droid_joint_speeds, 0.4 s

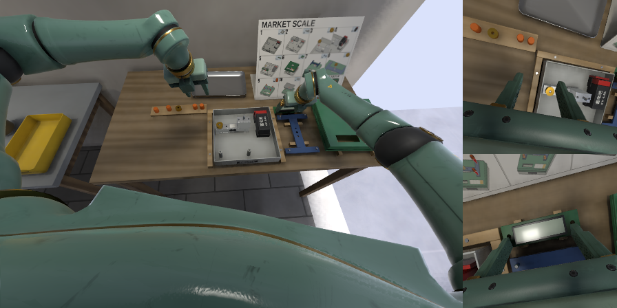R joints 67 17 -72 53 -145 70 2, 657 -154 35, 36 9 -93, 25 -97 0, 96. L joints 94 48 -96 110 -137 88 55, 518 204 191, 34 -3 -94, 22 -97 11, 54. Torso joints 351. Base. Camera 123 12 566, 44 8 -90, 19 -98 0

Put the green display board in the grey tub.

[-0.01, -0.03, 0.00, -0.05, 0.01, -0.03, -0.02, 0.13, 0.00, 0.00, 0.00, 0.00, 0.00, 0.00, 0.00, 0.51, 0.000, 0.000, 0.000, 0.000]
